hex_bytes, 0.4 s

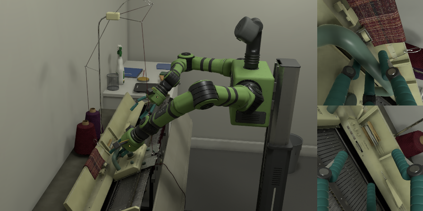R -76 763 1778, -66 68 -32, -74 -67 9, 72. L -161 839 1533, -62 73 29, -74 -67 10, 28. Camera 874, 1 37 93, 100 -2 0

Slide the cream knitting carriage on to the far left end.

8018008008008008004AAC6A80871C800800800FFF
